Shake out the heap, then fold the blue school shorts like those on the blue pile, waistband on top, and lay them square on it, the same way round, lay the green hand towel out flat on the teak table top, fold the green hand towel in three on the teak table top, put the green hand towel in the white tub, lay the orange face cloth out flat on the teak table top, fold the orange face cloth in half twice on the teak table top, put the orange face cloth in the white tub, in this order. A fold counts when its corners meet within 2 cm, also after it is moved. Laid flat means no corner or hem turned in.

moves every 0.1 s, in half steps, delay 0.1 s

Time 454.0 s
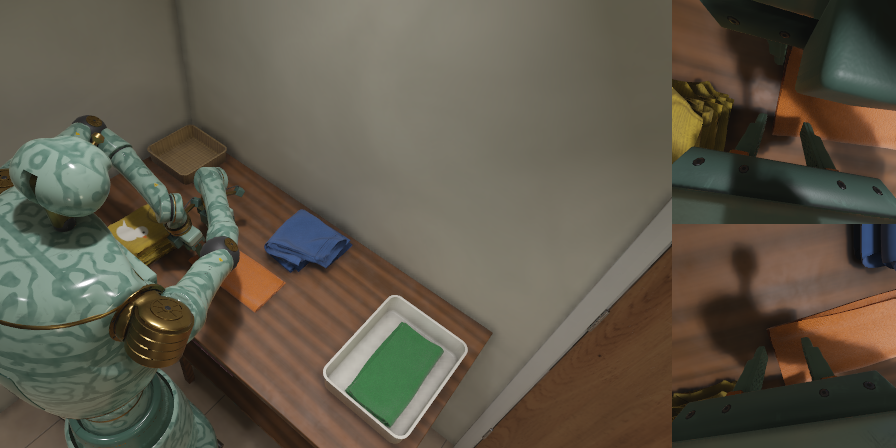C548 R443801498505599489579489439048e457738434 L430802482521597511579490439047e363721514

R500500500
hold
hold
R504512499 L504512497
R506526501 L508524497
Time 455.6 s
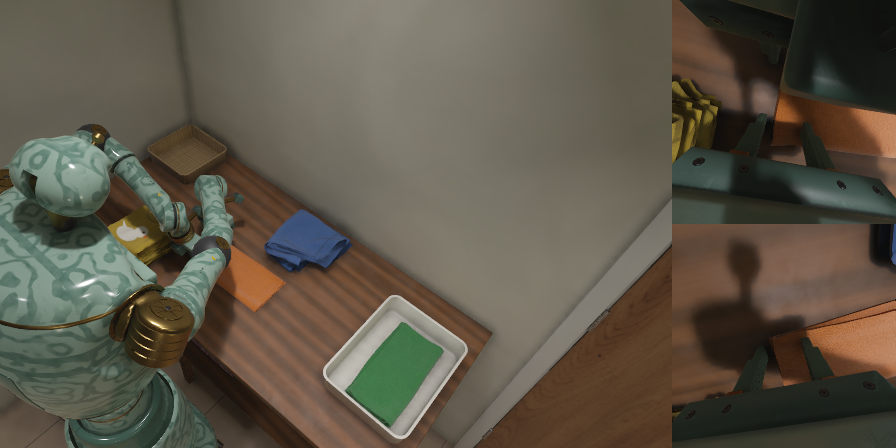C548 R443808498505599490579490439048e454739434 L431809481521597510579490439048e365726513

R502504500500500500494 L502504500500500500494
R504504497 L504504497
R505504495500500500488 L506504497500500500494
R505502495 L505504495
R505504495498502502490 L505502495500500500490
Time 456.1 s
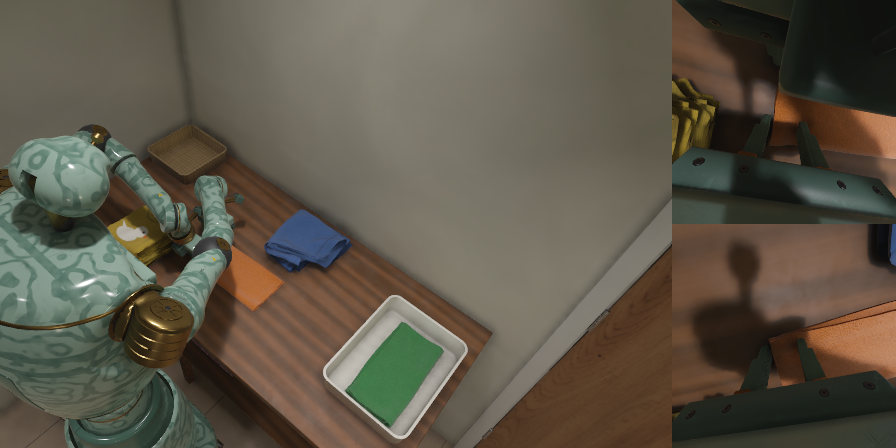C548 R444808498506599490579489439036e455740433 L432809481520597511579490439036e366726512

R505504495498502502490 L505502495500500500490
R505504495500500500497 L506504497500500500496
R507504495 L506504497
R507504495500500500494 L505504495500500500495
R507504495 L505504495
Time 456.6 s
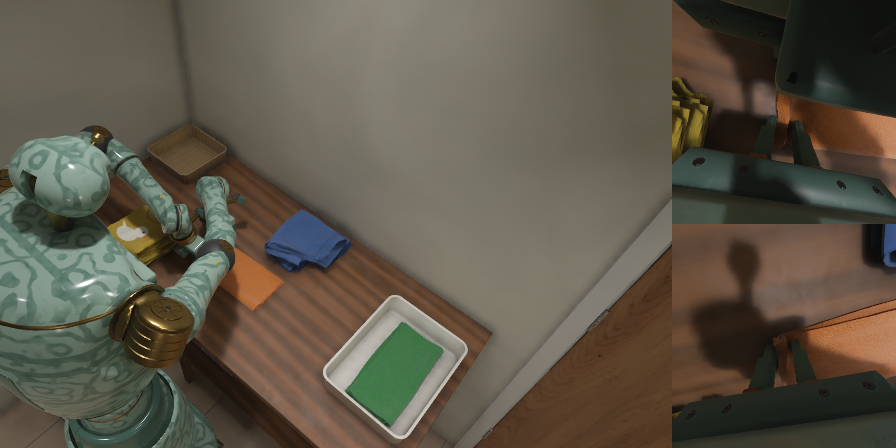C548 R445808497506599490579489439018e457740433 L433809480521597510579489439018e367727512

R505504495500500502495 L504504497500500500495
R507504495 L504504497
R507504495500502500493 L504504497500500502493
R505504495500502500493 L505506495500500502493
R505506495500500500495 L504506497500500500495
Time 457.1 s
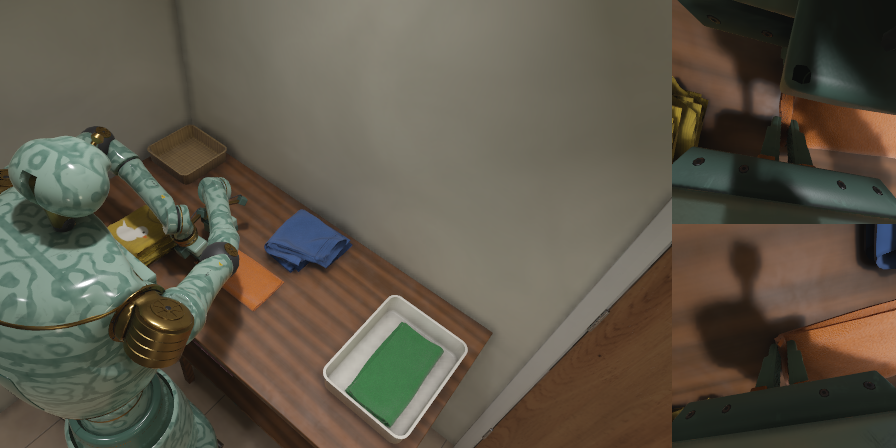C548 R446808496505599490578490439011e459742431 L434809479521597510579490439010e368727511

R506506497500500500495 L502504498500500500495
R504506497498500500495 L500504498500500500495
hold
R504506497 L500506498
hold
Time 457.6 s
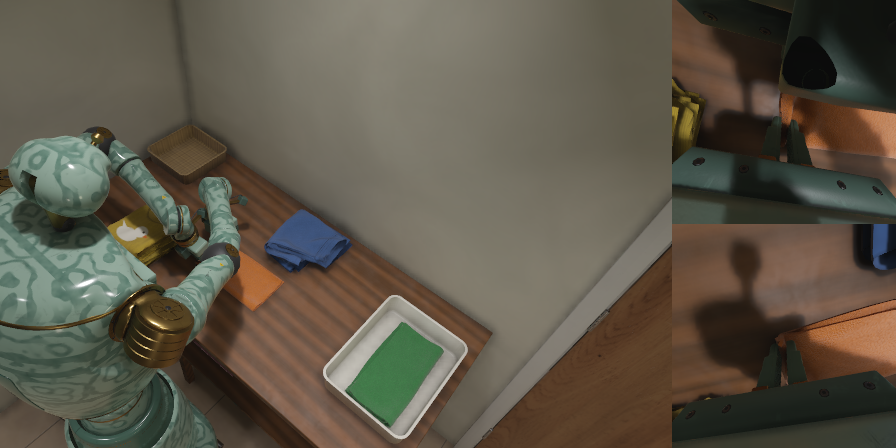C548 R446807496505599489579490439009e459742431 L435809479522597511579489439010e368727511

hold
R504494497 L502494498501500504500
R507484495502502502500 L503484495
R509476495 L505476493501500504500
R509470495503500504500 L507470493501502506500
R511466492505500503500 L511466490503502506500
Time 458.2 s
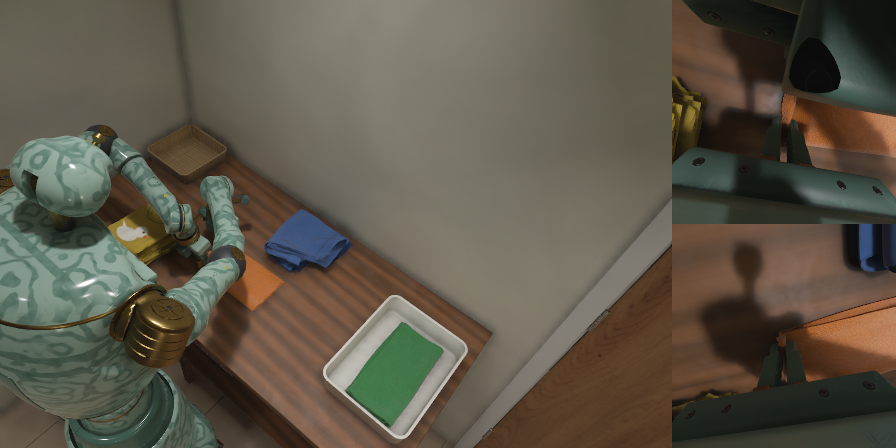C548 R448804495503600491578491438009e465743429 L436805478519598511579492439009e371723512

R514464488505500505500 L514466488505500505500
R520466485505500505500 L518466483505500507500
R524468484505500505500 L521468481505500507500
R527470480505500507500 L527470478505500507500
R533472477505500509500 L531474475505500509500
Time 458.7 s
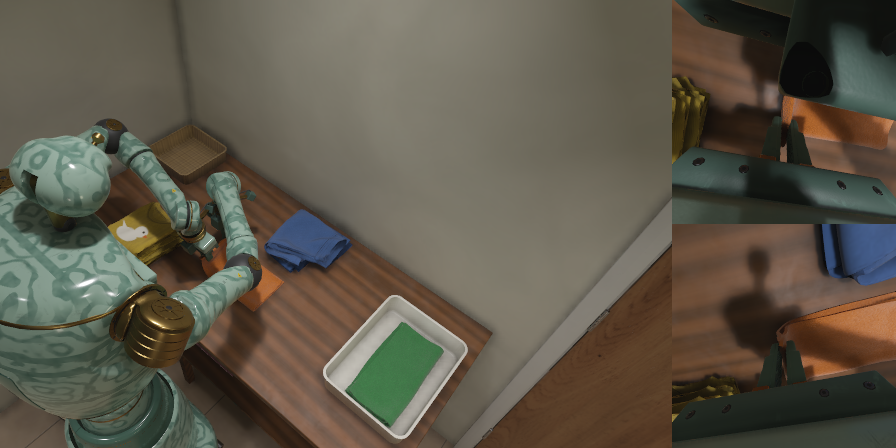C548 R453795491499600495579498438009e476745423 L441796474514598515579499439009e382716509

R536478472505500509500 L532478473505500509500
R538482472505500507500 L536482470505500509500
R540486472505500507500 L538486470507500507500
R542488469505500509500 L540488470507500507500
R542494469507500509500 L538496468505500507500
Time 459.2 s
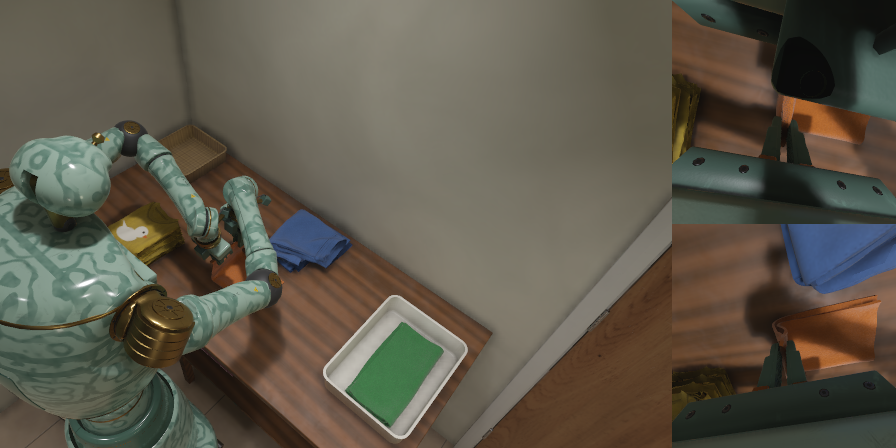C548 R463790483491600500579507439009e489747413 L451791467506598521579508439009e398712500

R540502470507500507500 L538502468505500507500
R540508472505500505500 L536508470505500507500
R538514472503500506500 L534514473503502506500
R535516475503500506500 L533518475503502504500
R531520477505500505500 L531520475503500504500
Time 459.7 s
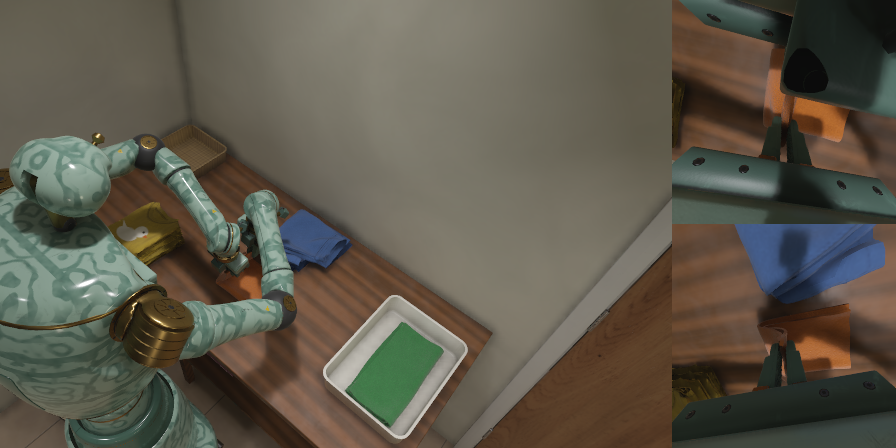C548 R473792475485599505578515439009e496750401 L461793459500597525578516439009e410714488

R529520479 L527522478503500504500
R525522480503500504500 L523524480503500504500
R524522482 L522522483502500502500
R520522485502500502500 L520522485502500502500
R516520487502500502500 L516520487502502502500
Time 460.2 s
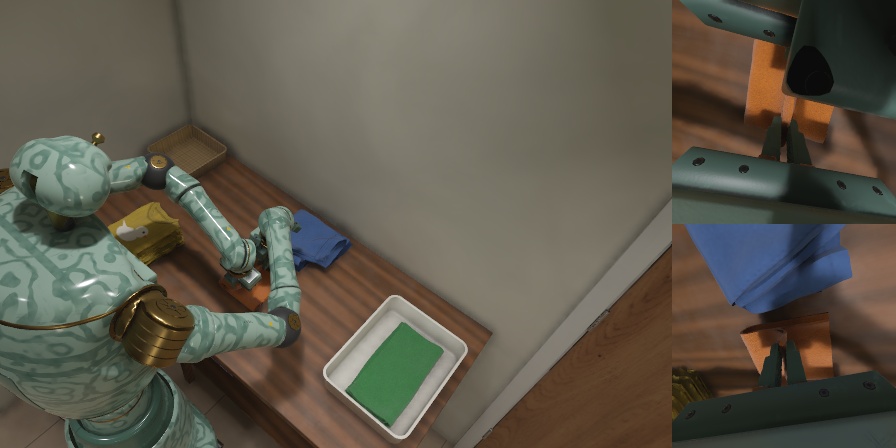C548 R480798470482598507578519440009e498754394 L468798454497596528578520440009e416719477

R513516490502500502500 L512518488
R509510493 L507510493
L502504498500500500500
hold
hold
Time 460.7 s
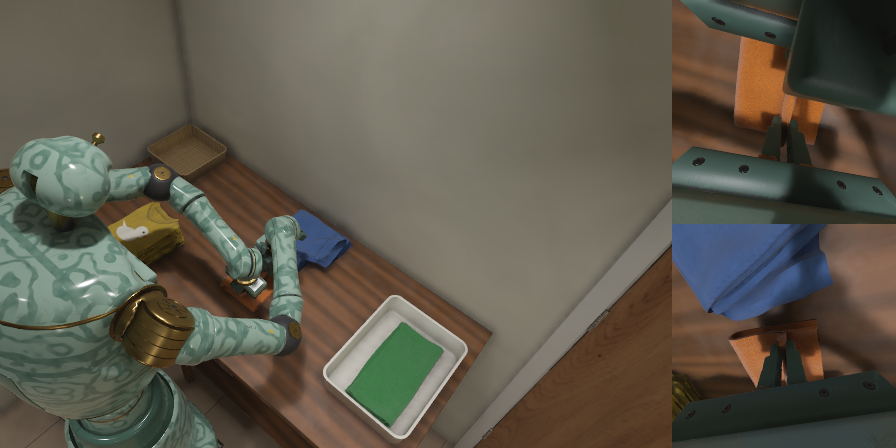C548 R483801468481598508577520440009e498755391 L471802452496596529577521440009e417721474

R502500498 L502502498
R505502495502500502500 L503504495
R507504495 L505504495
R509504493 L507504495
R511504492 L507504493
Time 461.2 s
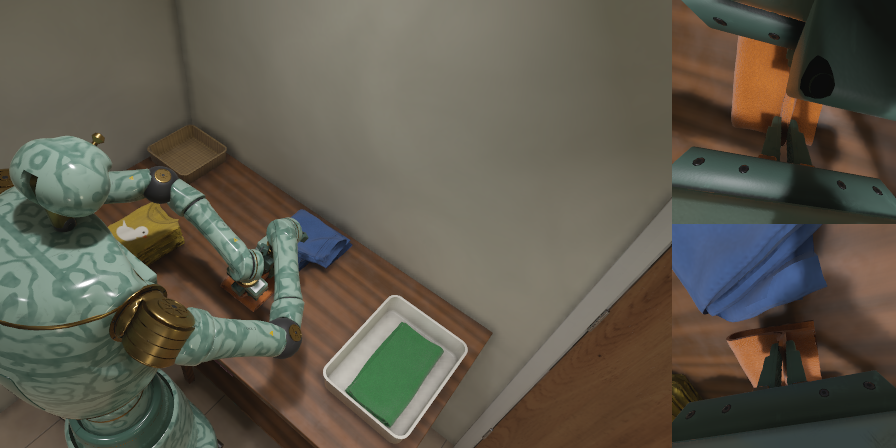C548 R484802467480598509577521440009e498755390 L472803451496596529577521440009e418723472

R511504492 L507506493e502518490
R509504493 L507506495e499522490
R507504495 L505504495e499518492
Le499510496
hold
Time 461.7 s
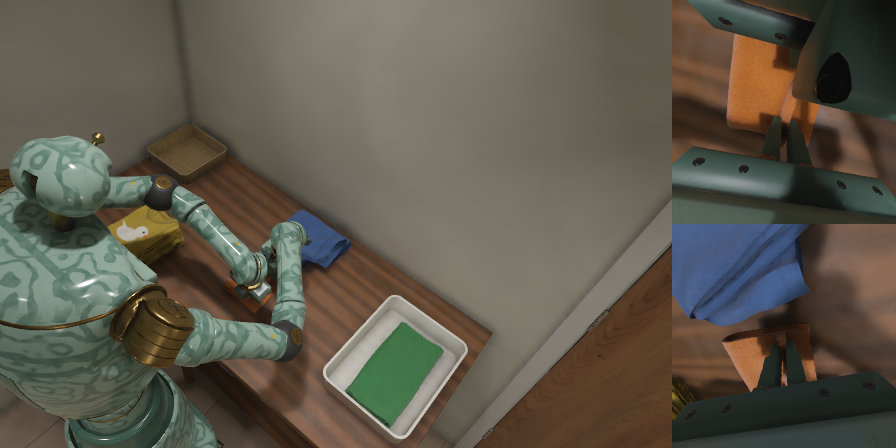C548 R487803465480598509577521440009e499756388 L474804450496596529577521440009e418727470

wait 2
R500500498500500500500 L500500498
R502498498498500500512 L502500498500500500511
R505496495497500496500 L503498495499500496500
R507496495495500495512 L507494493497500494510
R509494493495500493500 L511492490495500493500
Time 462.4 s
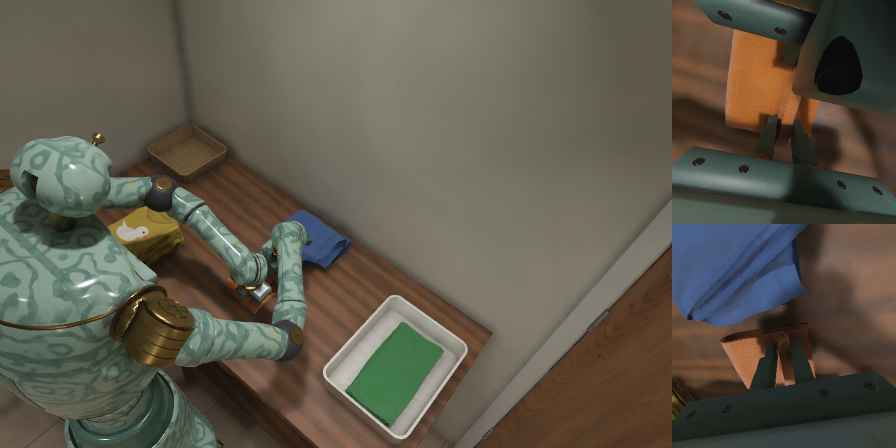C548 R488803465482598508578519440030e500755389 L474804449498596528578519440030e418727470

R511494490495500493504 L513494490495500493504
R512492488493500491500 L514494488493500491500
R512492488492500489500 L514492486492500489500
R513488492492500489500 L510488488492500489500
R509482493492500489500 L508482489492500489500
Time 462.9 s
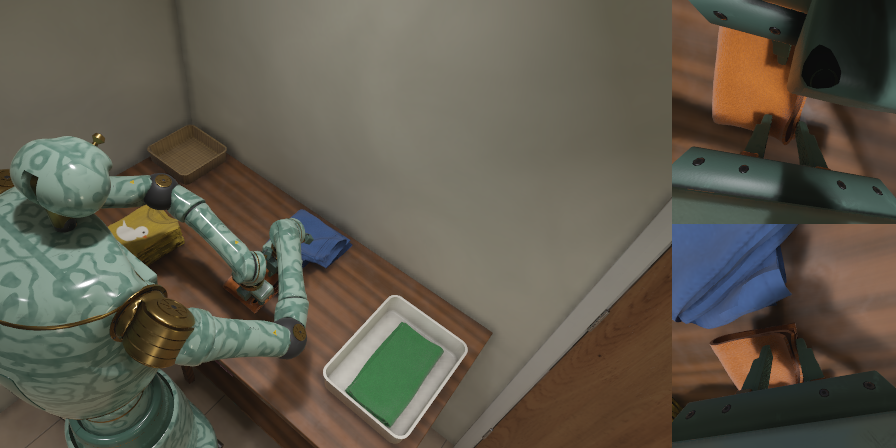C548 R491801462490600501579509439034e502752390 L478802446506597522579509439034e417726472

R505472495493500491500 L503472491492500489500
R502462498493500493506 L497462494493500493506
R498454500e508478515 L493454495
R494452503 L491452497500500498500
R496468503 L493468497
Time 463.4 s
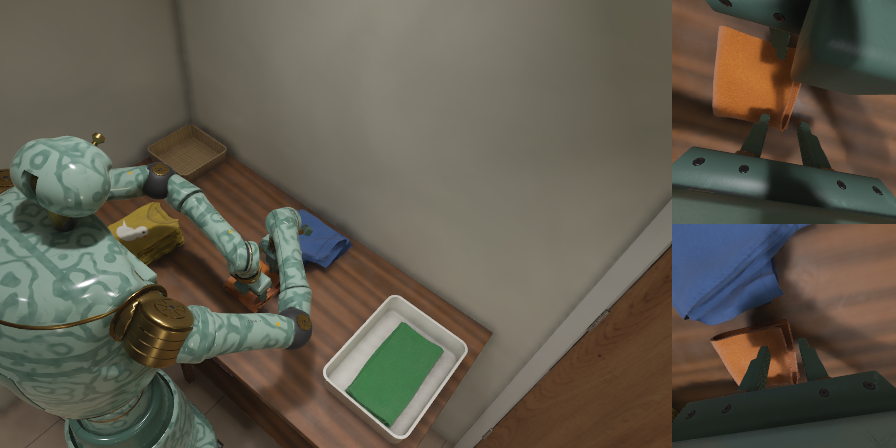C548 R492792462496600496579500438040e504746393 L478792444512598517579500439040e415720478

R498488500
hold
hold
hold
hold
R498506502500500498493 L498506500498500502493
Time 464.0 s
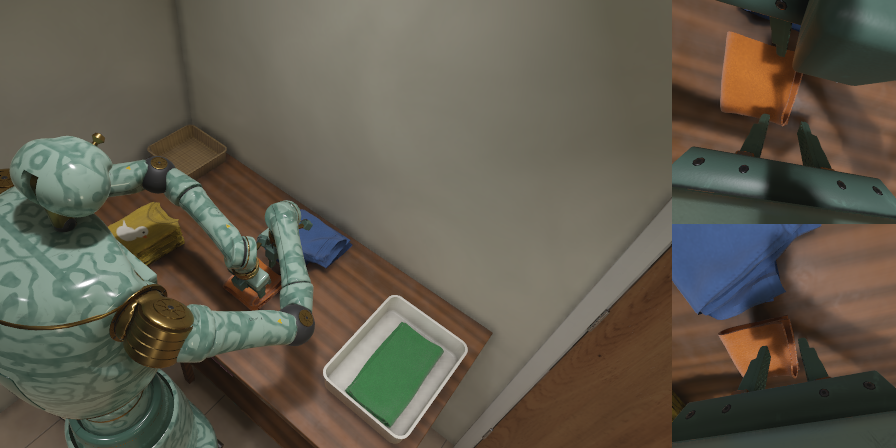C548 R491789462496600496579500439040e505745393 L478790444513598517579500439040e415719479

R499512506500500498484 L496512501496500503483
R501518506 L494516501495500505500
R501520506502500500488 L492518501493500505489
R499522506 L494520499493500505500
R499524504502498498496 L496522501493502505496
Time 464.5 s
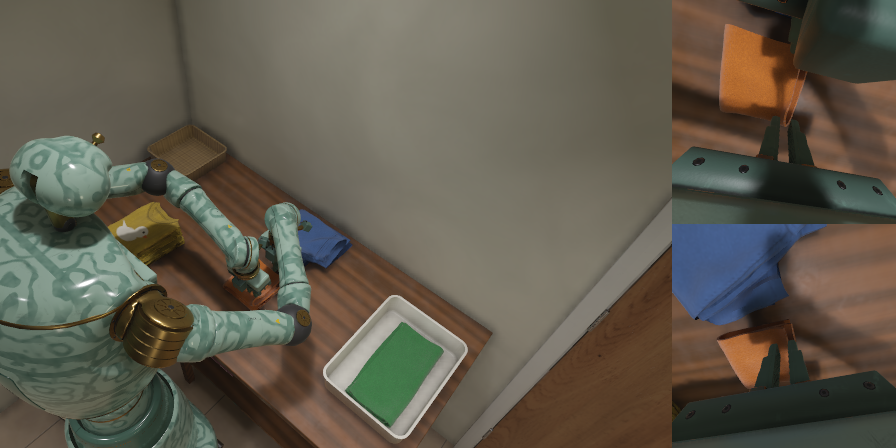C548 R492793463497600496579500438012e502748394 L476794444509599512579500439012e414723479

R500526502 L496526499495500505500
R500526500502500498500 L498526498496500503500
R500526498 L499526496
R502524498 L501524496
R506522497 L505522495
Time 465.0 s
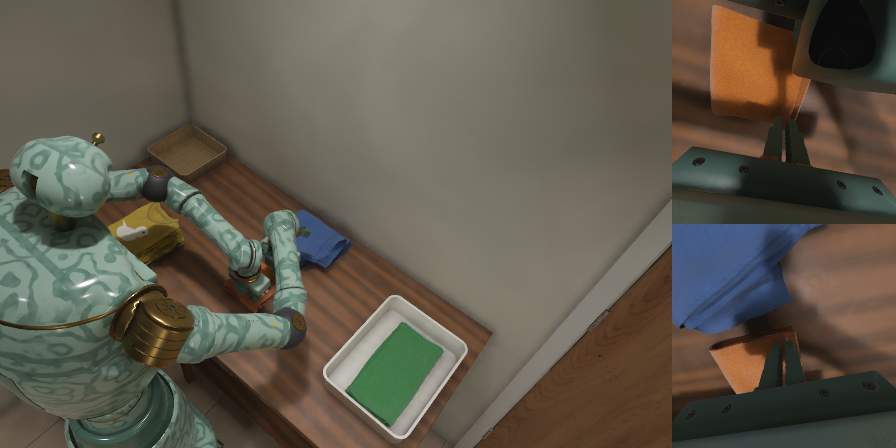C548 R492801464499600497579499439006e500752393 L476801444506599509579501438007e414728477

R509518495 L507518493
R507516495 L505516495
R505514495 L503514495
L502508498500500500497
R502502498
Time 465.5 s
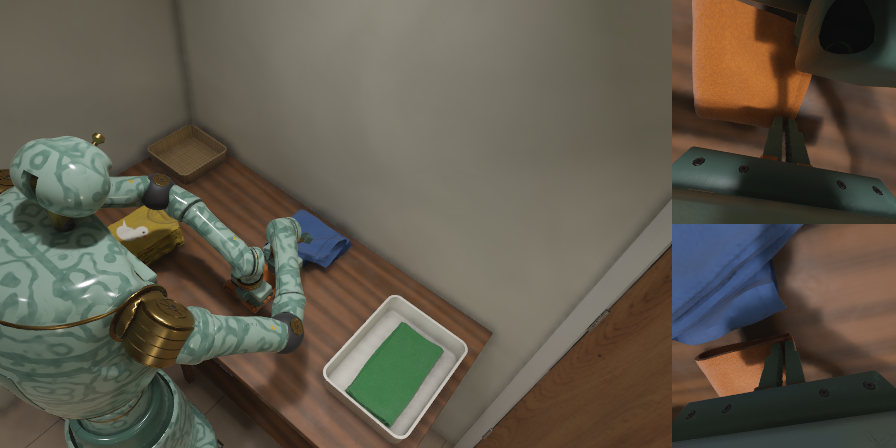C548 R494805463499600497579499439006e499753392 L477806442506599509579500438002e414731474

L500500500500500500508
R500500498
hold
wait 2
R500502500
R500504500500500502500 L500502500500498498500
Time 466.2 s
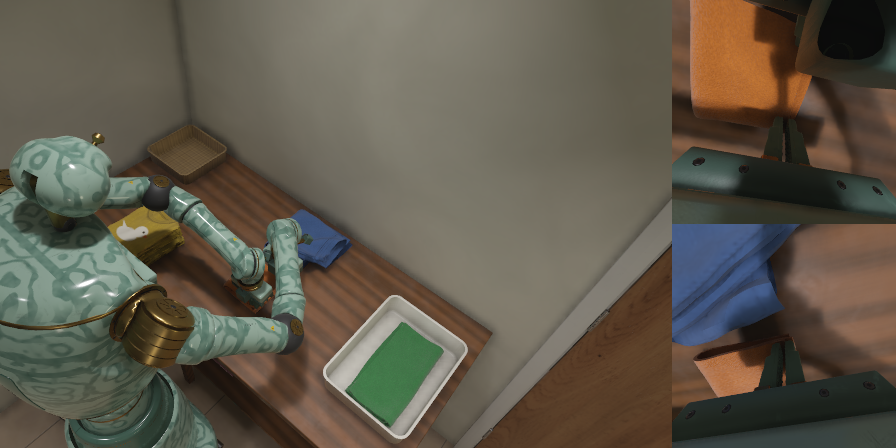C548 R494805463499600497579499439006e499753392 L477806442506599508579501438006e414731474

hold
L498504500
L500504502
R500502498 L500504502
hold
